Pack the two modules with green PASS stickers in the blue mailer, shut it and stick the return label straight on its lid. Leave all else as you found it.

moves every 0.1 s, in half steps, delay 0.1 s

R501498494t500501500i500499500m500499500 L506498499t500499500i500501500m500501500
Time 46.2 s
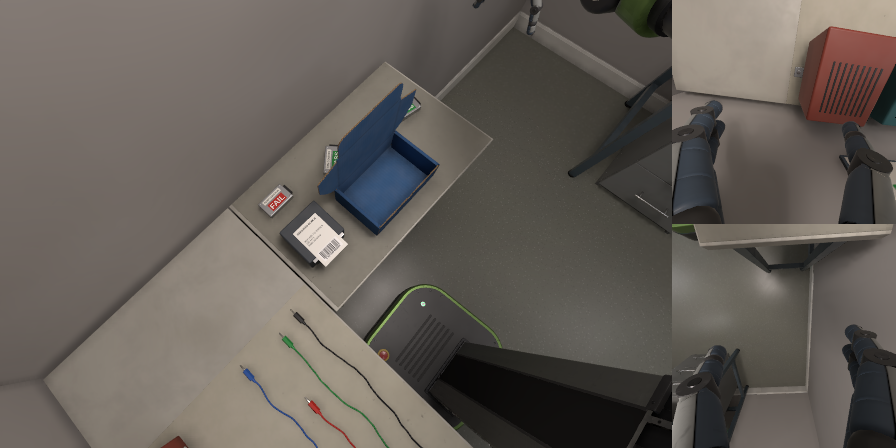C575 R595660425500600500424500565126t500425646i512574647m488574647e594581354 L375661165500600500576500435126t500575645i512426647m488426647e446584178

R503506492t500509500i500491500m500491500e499516494 L496500521507500505500t500491500i500509500m500509500
R502518486500502500500t500512500i500488500m500488500 L480504555516498516500t500488500i500512500m500512500
R496528486502494502500t500511500i500489500m500489500 L465508595527494527500t500489500i500511500m500511500
R485530492502480504500t500510499i500490499m500490499 L455512628534490534500t500489500i500511500m500511500
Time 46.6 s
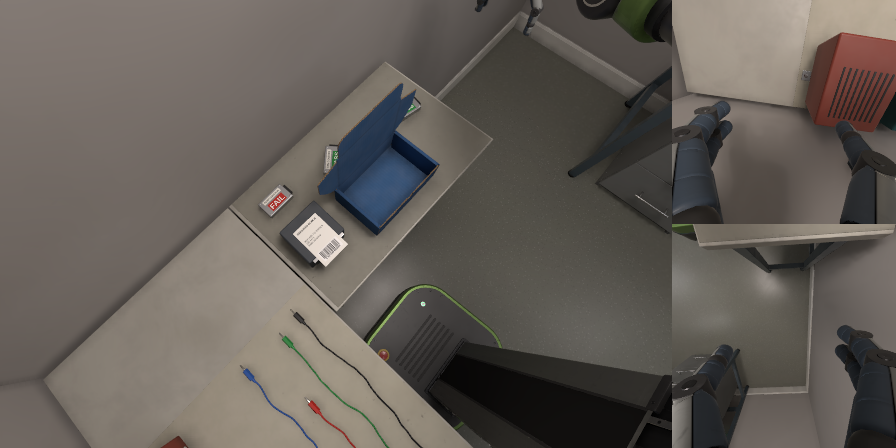C575 R595662424500600500424500565112t500435646i512564647m488564647e594583353 L372661170496600504577506436113t500566646i512436647m488436647e446585179

R469530498505458505500t500511500i500489500m500489500 L458512650541484537500t500489500i500511500m500511500
R454532504505438507500t500511500i500489500m500489500 L468510665547480537500t500489500i500511500m500511500
R442532501505424507500t500504500i500499500m500499500 L488508669550476534500t500489500i500510500m500510500
R436530500507416507500t500505500i500496500m500496500 L511506672554472530500t500497500i500502500m500502500
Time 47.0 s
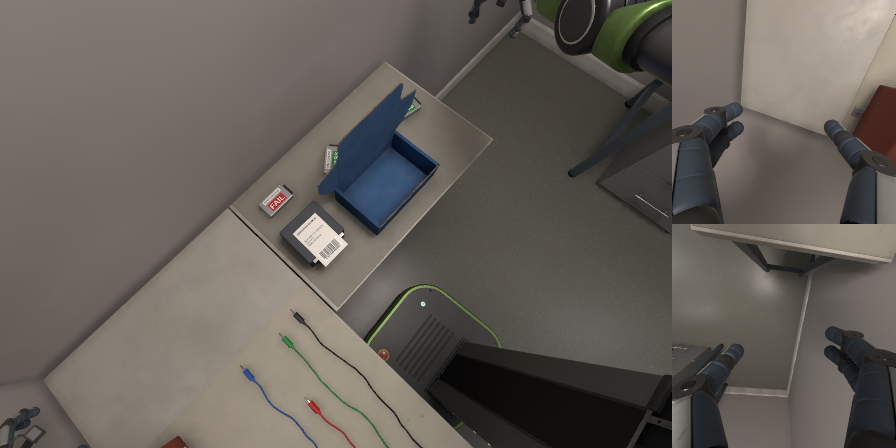C575 R590667425497600502411496546087t500447646i512551647m488551647e592594348 L365663194475594524578534447087t500553646i512448647m488448647e451596184

R433528492507412509500i500497500m500497500 L538504667553470524500t500492500i500507500m500507500
R432526486507410509500t500504500 L566502661552470516500t500499500i500501500m500501500
R433522480509410509500t500503500i500496500m500496500 L591498652549470508500t500492500i500506500m500506500
R432518474509410507500t500506500i500495500m500495500 L610498642549472502500t500500499i500501500m500501500
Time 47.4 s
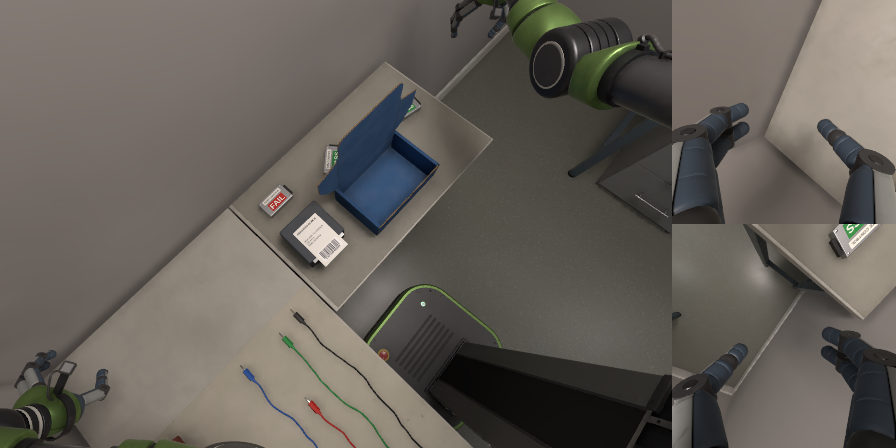C575 R578672424491600502400491499081t500451646i512549647m488549647e588607340 L370664221458580543578556473076t500547646i512454647m488454647e463614189

R436516468509410507500t500502500i500498500m500498500 L623496632546474496500
R435514462509408507500t500506500i500496500m500496500 L632498625541476491500t500503500i500499500m500499500
R438514455511408507500t500499500i500500499m500500499 L639496616539478487500
R438512451511410507500i500501500 L643498612536480482500
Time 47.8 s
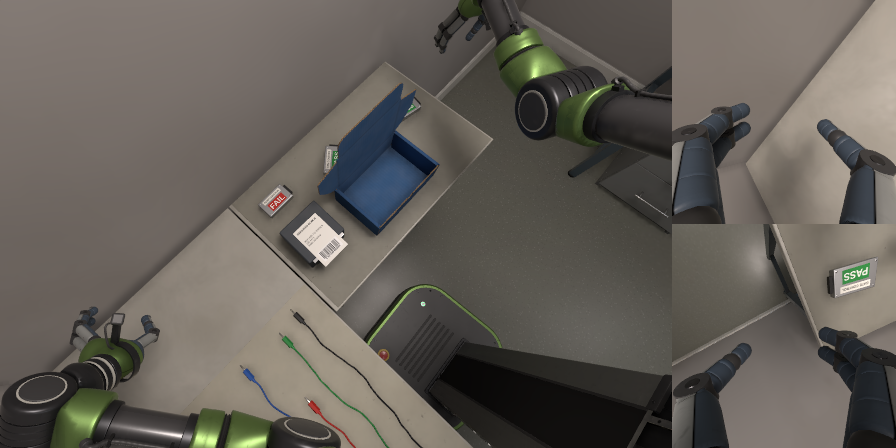C575 R568675419486599500414488451072t500456646i512545647m488545647e586619329 L388663243452569554581558498075t500547645i512455647m488455647e481630192

R441512447511410507500i500501500m500501500 L646498605534480478500
R441510443513410506500 L648498603531480474500
R440512441513410508500 L649500601531480470500
R440510439515410508500 L649500601528482468500
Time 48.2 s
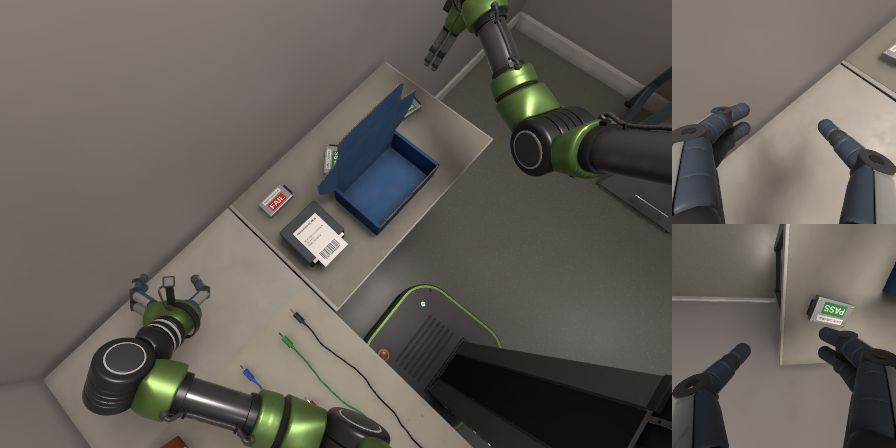C575 R558677411483599499449490415075t500453646i512546647m488546646e587629317 L411663261453565560586547518076t500547646i512455647m488455647e499640194

R444510436515412506500 L649502601526484465500
R446510438515416506500 L649502601526484463500
R453510445513428505500 L647502599523484461500
R462508454511442505500 L645502599523484461500
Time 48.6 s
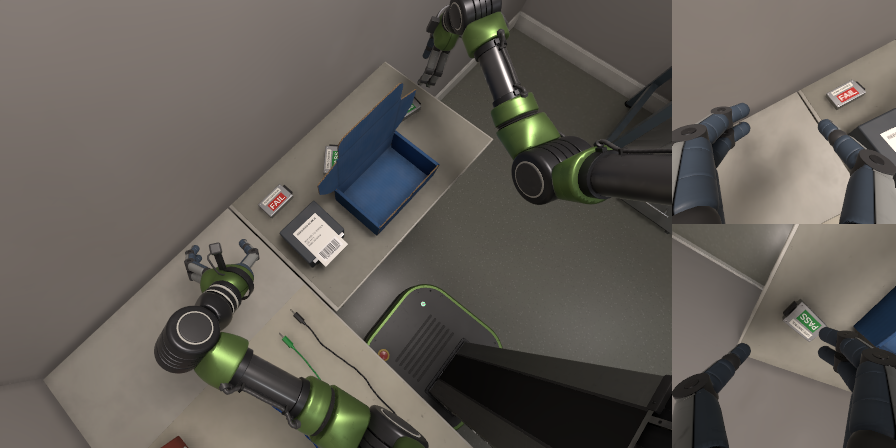C575 R548679401481598497495496400075t500453646i512546647m488546647e590636307 L435663278458564564591526532076t500547646i512455647m488455647e513644193

R474504469506462503500 L632500593520488463500
R486502482504478503500 L614498579516490468500
L581498557513494476500
L546498531
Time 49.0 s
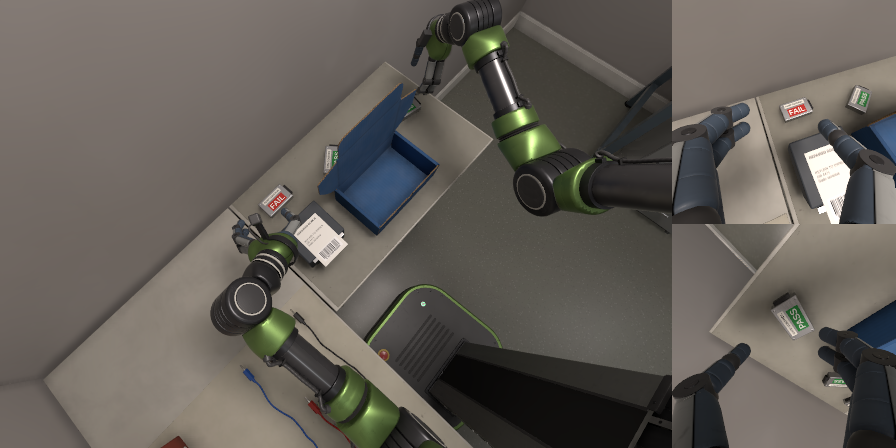C575 R544680397480598497516500401075t500453646i512546647m488546647e591639302 L456664293466565568591505541076t500547646i512454647m488454647e521646192

R500498498500500500500
hold
hold
hold
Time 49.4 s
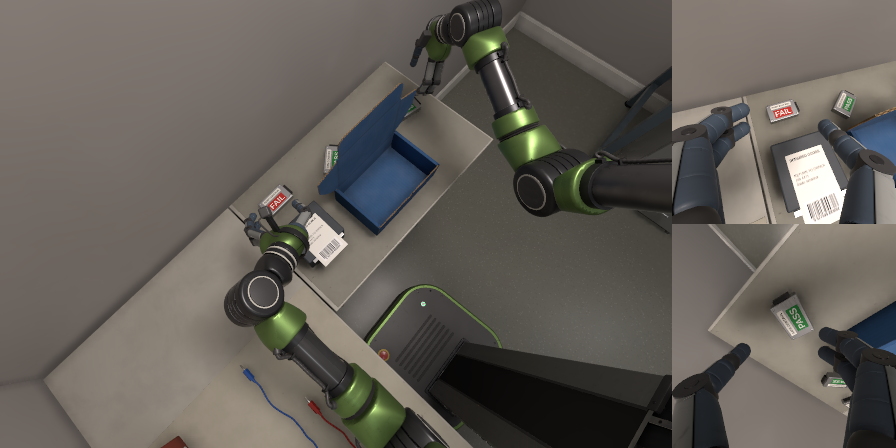C575 R544680397479598497517500401075t500453646i512546647m488546647e591639302 L460664295468564570591500542076t500547646i512454647m488454647e523646191

hold
hold
R502496496 L502498496
R503496494
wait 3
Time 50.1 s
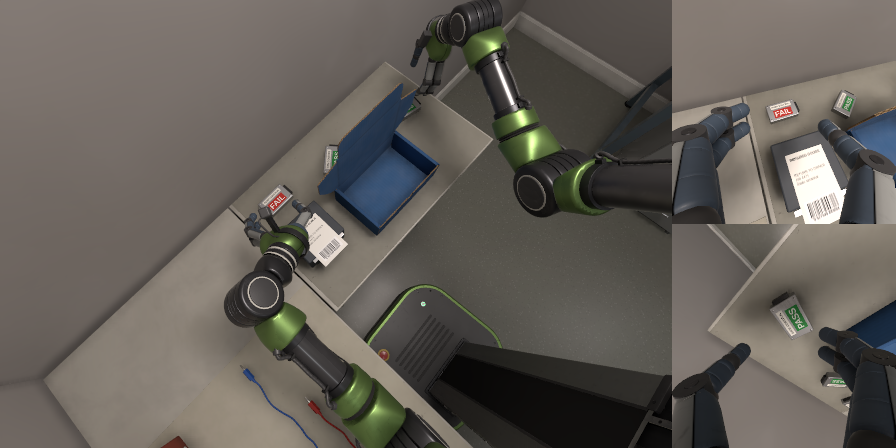C575 R544680396479598497517500401075t500453646i512546647m488546647e591639301 L460663295468564570591500542076t500547646i512454647m488454647e523646191

hold
R500498498
L500498496
R497498494 L497498494 B500498500
R495498493 L495498491 B500497500
R495498491 L495498491 B500495500
R493498489 L493498489 B500494500
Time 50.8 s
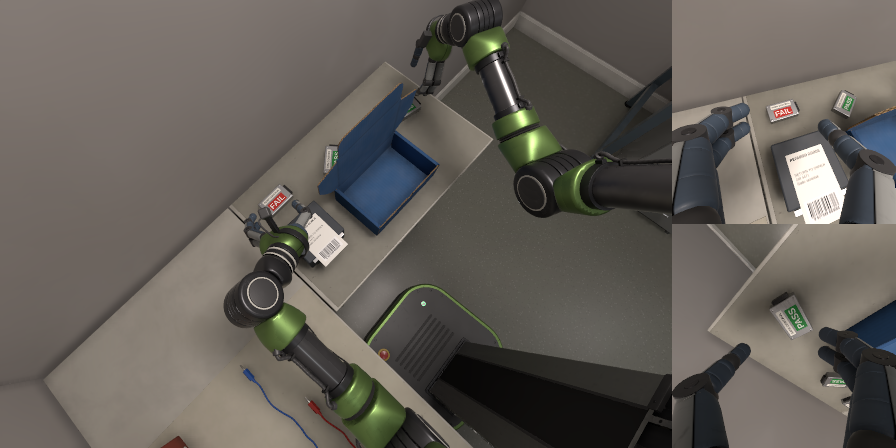C575 R544680396479598497517500401075t500453646i512546647m488546647e591639302 L459663295468564570591500542076t500547646i512454647m488454647e523646192

R490498485 L490498485 B500493500
R488498483 L488498483 B500492500
R485498480 L485498480 B500491500
R483498478 L485498478 B500490500
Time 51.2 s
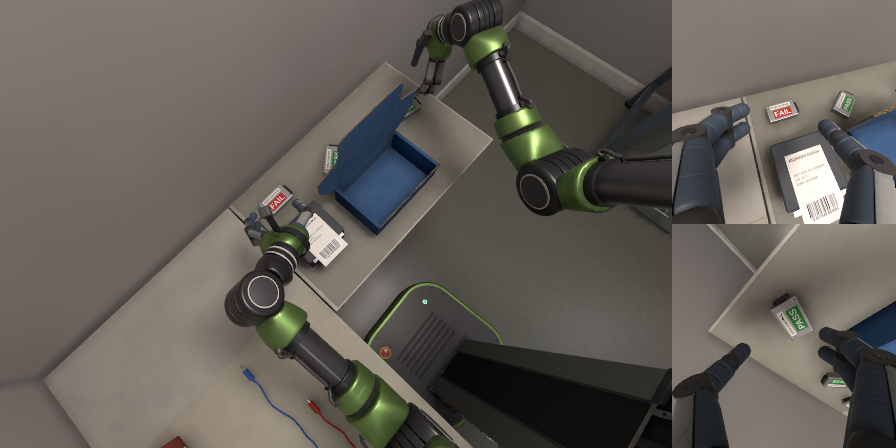C575 R544680397479598497517500401075t500453646i512546647m488546647e593640303 L460663296468564570591500542076t500547646i512454647m488454647e525646193

R483498476 L483498476 B500490500
R481498474 L481500474 B500488500
R479498472 L479500472 B500487500
R478498470 L476500471 B500486500
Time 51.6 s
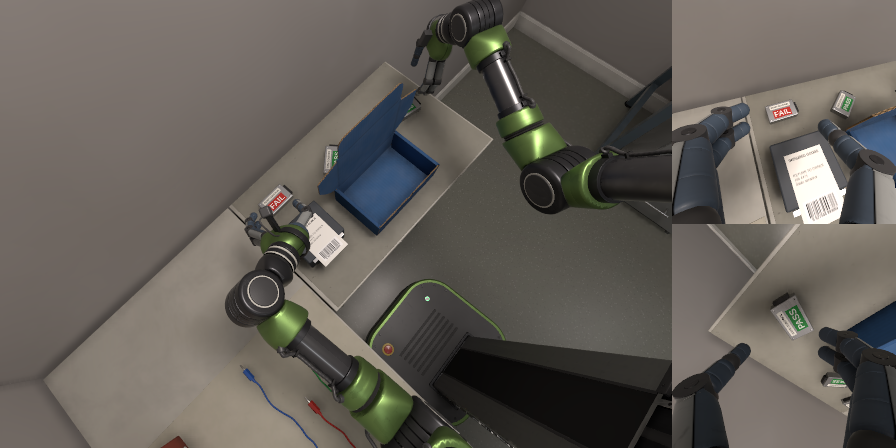C575 R544680397479598497517500401075t500453646i512546647m488546647e595640304 L460663296468564570591500542076t500547646i512454647m488454647e527646196

R476500469 L476498471 B500486500
R474498467 L476498467 B500485500
R474498465 L474498465 B500485500
R472498465 L473498463 B500484500
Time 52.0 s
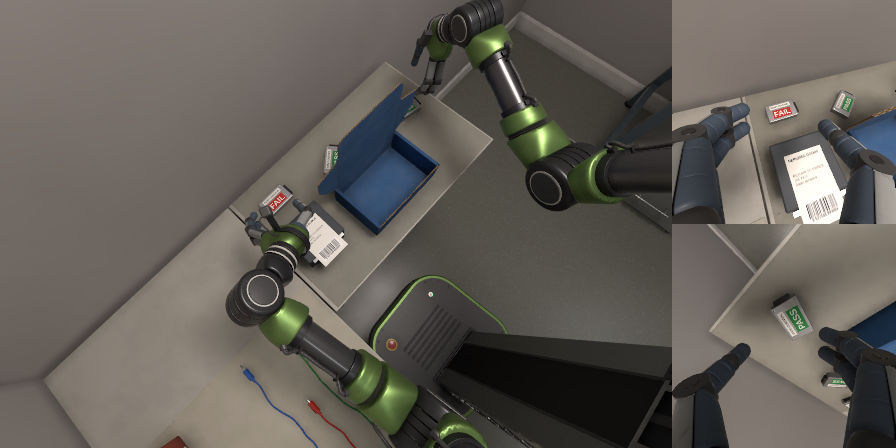C575 R545680397480598497517500401075t500453646i512546647m488546647e599641306 L460663296468564570591500542076t500547646i512454647m488454647e531646200

R472498465 L471498463 B500484500
R471498463 L471498463 B500483500
R471500463 L472498465 B500483500
R471500461 L469498463 B500483500
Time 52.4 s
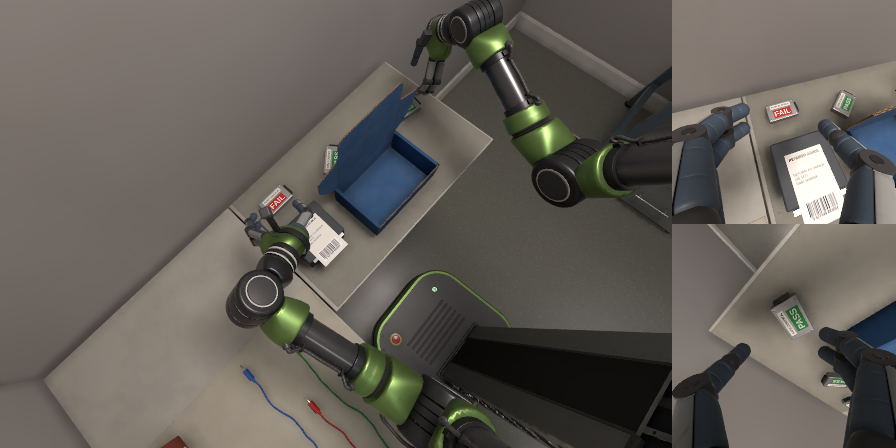C575 R544680397480598497517500401075t500453646i512546647m488546647e603642308 L460663295468564570591500542076t500547646i512454647m488454647e534646205

R471498463 L469500463 B500483500
R471498461 L469500461 B500482499
R469498461 L471500461 B500482499
R471498463 L471498463 B500483500
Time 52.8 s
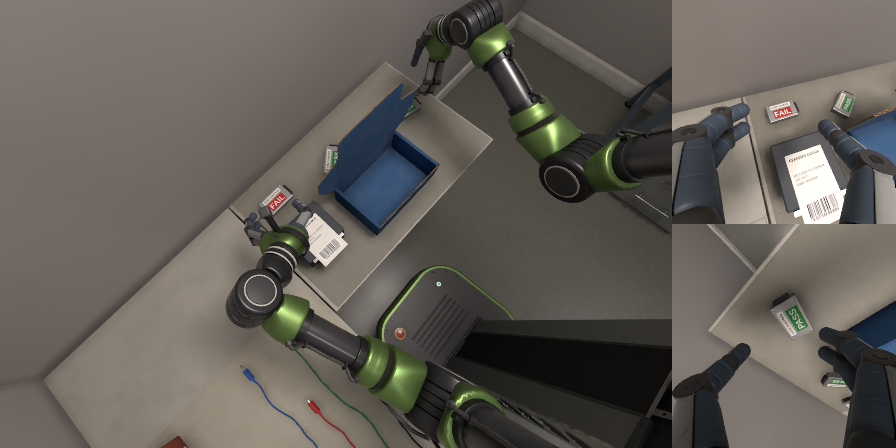C575 R544680397480598497517500401075t500453646i512546647m488546647e607643311 L460663296468564570591500542076t500547646i512454647m488454647e537646211

R471498463 L471498463 B500484500
R471498463 L471498463 B500484500
R473498463 L471498463 B500484500
R474498465 L474498467 B500485500
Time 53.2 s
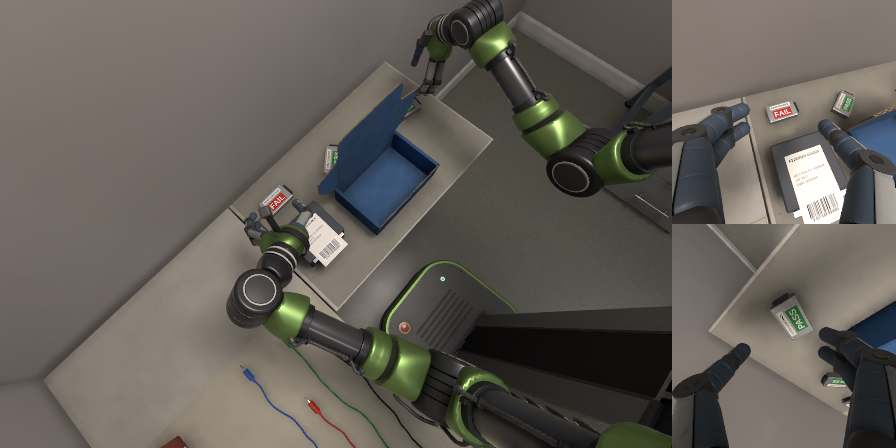C575 R544680396480598497517500401075t500453646i512546647m488546647e611643314 L460663295468564570591500541076t500547646i512454647m488454647e539646216

R476498469 L476498469 B500486500
R476498471 L476500469 B500486500
R476498471 L476500469 B500486500
R479500472 L479500472 B500487500
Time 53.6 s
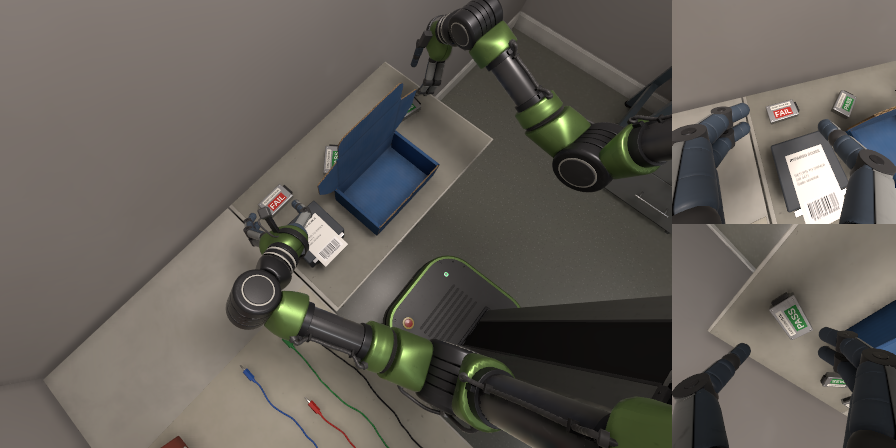C575 R544680396480598497517500401075t500453646i512546647m488546647e615644317 L459663295468564570591500542076t500547646i512454647m488454647e541645220

R481500474 L481498474 B500489500
R483498476 L483498476 B500490500
R483498476 L483498478 B500491500
R485498478 L485498480 B500492500
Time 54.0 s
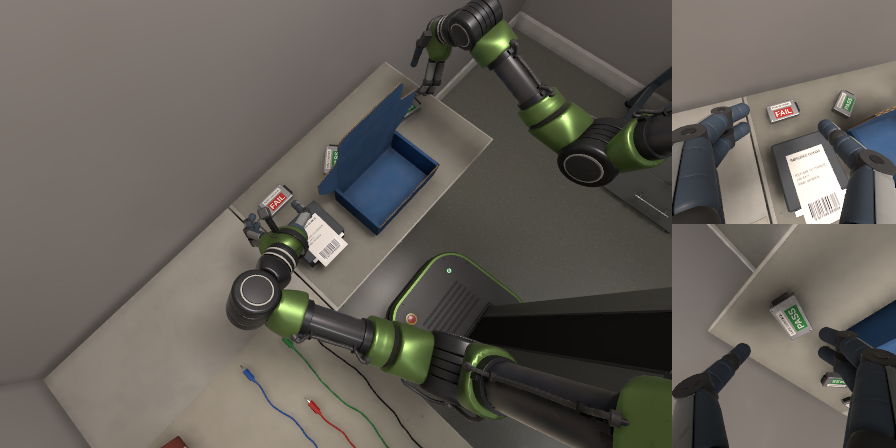C575 R544680396479598497517500401075t500453646i512546647m488546647e618644320 L459663295468564570591500542076t500547646i512454647m488454647e542645223

R488500481 L488498483 B500493500
R490498485 L490498485 B500494500
R490498487 L492498487 B500495500
R493498491 L495498489 B500496500
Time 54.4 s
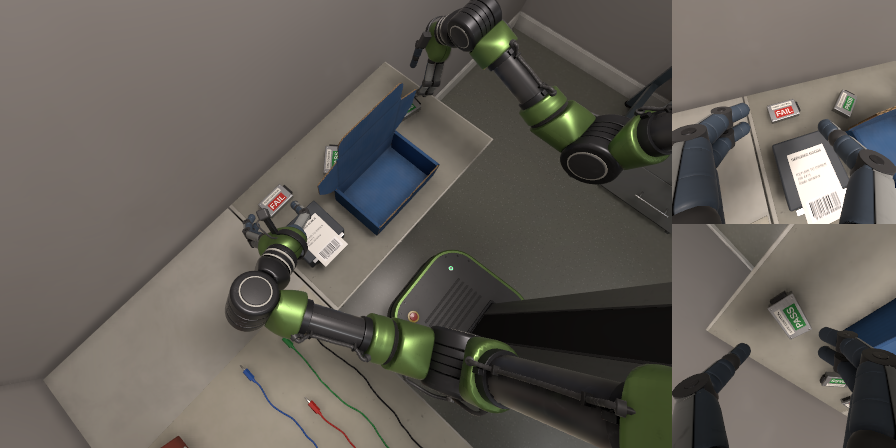C575 R544680395480598497517500401075t500453646i512546647m488546647e619644321 L459663295468564570591500542076t500547646i512454647m488454647e542644225

L495498493 B500497500
L497498494
R500500496
hold
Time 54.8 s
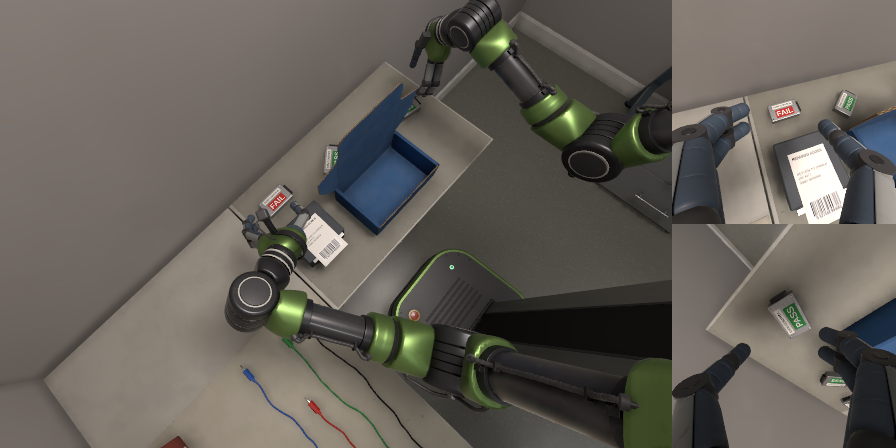C575 R543680395479598497517500401075t500453646i512546647m488546647e620644322 L459663294468564570591500542076t500547646i512454647m488454647e542644226

L502500498
hold
hold
hold
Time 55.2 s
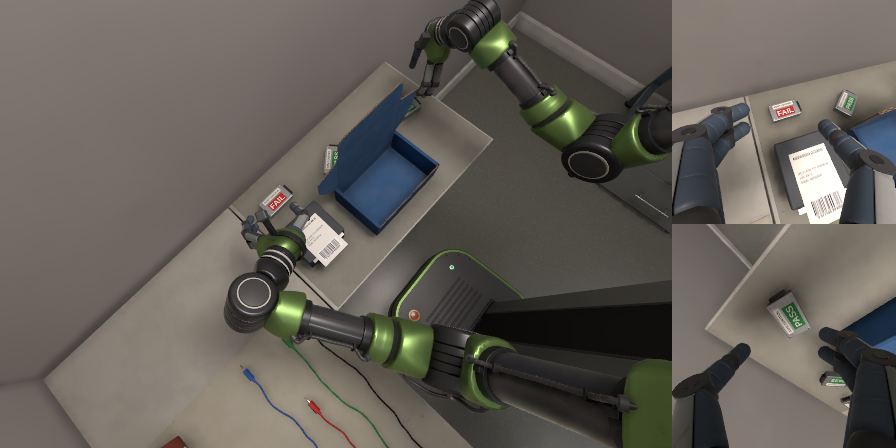C575 R543680395479598497517500401075t500453646i512546647m488546647e620644322 L458663294468564570591500542076t500547646i512454647m488454647e542644226

R498514496500486500500 L492512535492506497500
R493532493500468500500 L485526574483512492500
R488552487500450500500 L486540619472516487500
R484562486500438500500 L496550646464520486500
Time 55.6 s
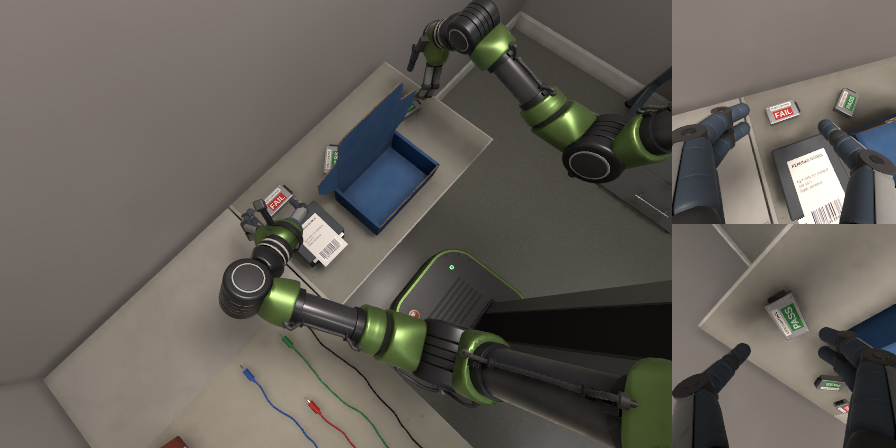C575 R542683394480598495526500403075t500453646i512546647m488546647e620644322 L457666300472568568592500538076t500547646i512454647m488454647e539643228

R486560486500442502500 L521556659460522485500
R488548487500450502500 L545560658458524487500
R495530491500468502500 L574562646460524489500
L595564634461526493500
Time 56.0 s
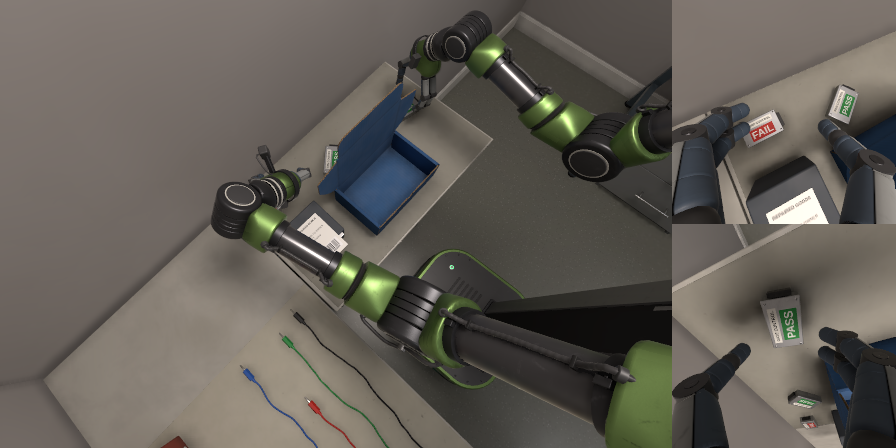C575 R540692392483598489554500416075t500453646i512546647m488546647e621644322 L460676325486583554596499527076t500547646i512454647m488454647e526635243

L615568615465526494500
L623568600467526496500
L618562576474524499500
L599552554480520500500
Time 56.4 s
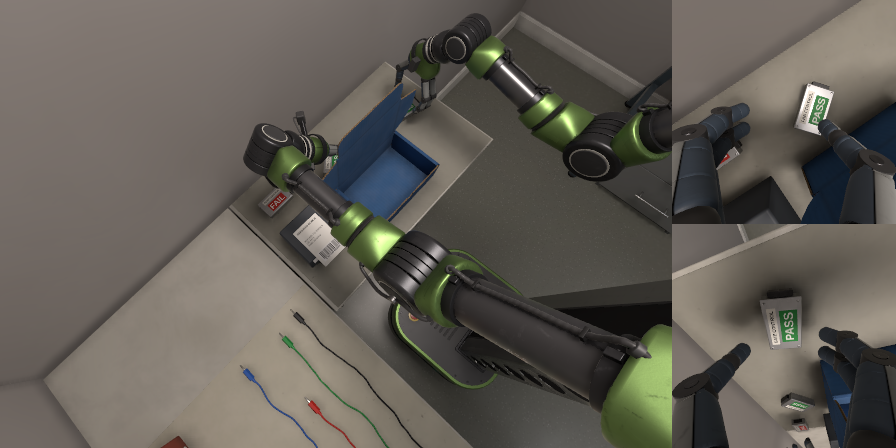C575 R540693392483598488558500419075t500453646i512546647m488546647e621644322 L477687343496593537599499513076t500547646i512454647m488454647e524627259

L566534530
L536518512
L514504502
L506500497500502500500
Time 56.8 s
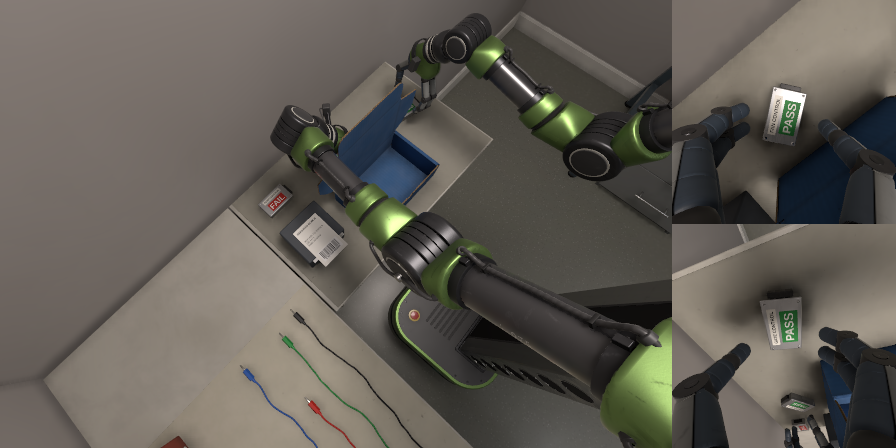C575 R540693392483598488558500418075t500453646i512546647m488546647e621644322 L488693349498595531600500506076t500547646i512454647m488454647e527625266

hold
L502498498
R500512498t500505500i500495500m500495500 L502510500t500496500i500504500m500504500
R500534498 L500532500500502500500
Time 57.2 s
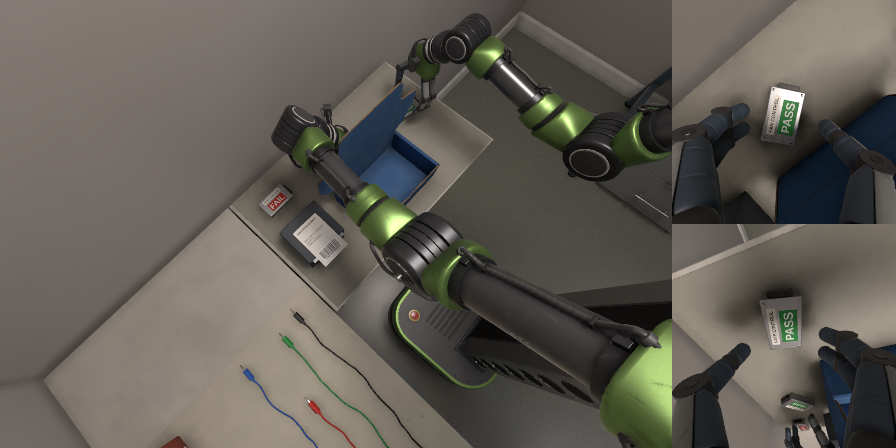C575 R540693392483598488558500418075t500453646i512546647m488546647e621644322 L488693349498595531600500506076t500547646i512455647m488455647e528625266

R498554496i500495500m500495500 L500552500t500496500i500505500m500505500
R498564496t500501500i500499500m500499500 L500562500500504500500t500495500i500504500m500504500
R498556496t500506499i500495500m500495500 L500556498
R500536498t500505500i500495500m500495500 Li500503500m500503500
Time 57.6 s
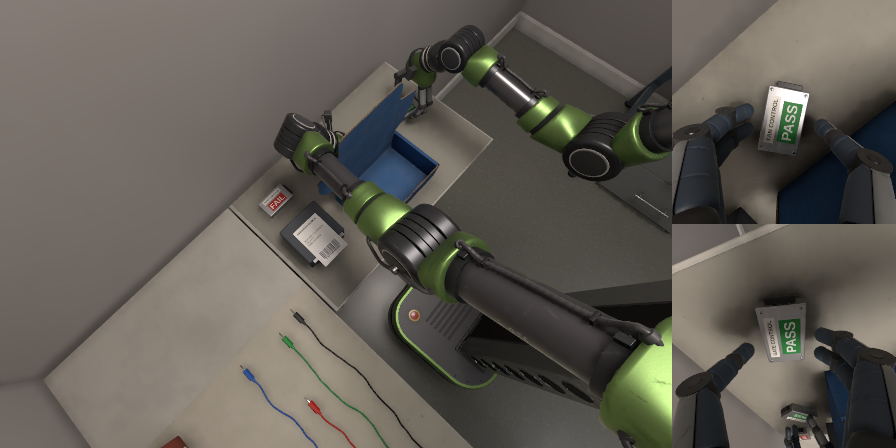C575 R539702391483598488558500418066t500458646i512541647m488541647e621644322 L488702349499595531600500504065t500542646i512460647m488460647e526622268

Rt500505500i500495500m500495500 Lt500495500i500505500m500505500
Rt500505500i500495500m500495500 Lt500495500i500505500m500505500
Rt500505500i500495500m500495500 L503500496t500495500i500505500m500505500
Rt500505500i500495500m500495500 Lt500495500i500505500m500505500
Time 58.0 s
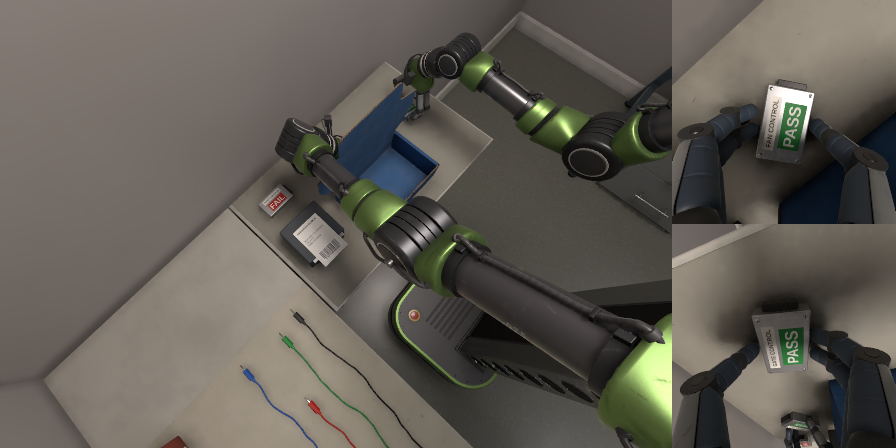C575 R539705391483598488558500418054t500465645i512535647m488535647e620644323 L488705349499595531600500504056t500537646i512464647m488464647e524620270

Rt500505500i500495500m500495500 Lt500495500i500505500m500505500
Rt500501500i500499500m500499500 Lt500498500i500506500m500506500
Rt500507498i500495499m500495499 Lt500500499i500506500m500501500
Rt500513497i500490498m500490498 Lt500496499i500503499m500503499
Rt500517495i500487497m500486497 Lt500488497i500506498m500507498
Rt500516496i500487497 Lt500482496i500510497m500512497
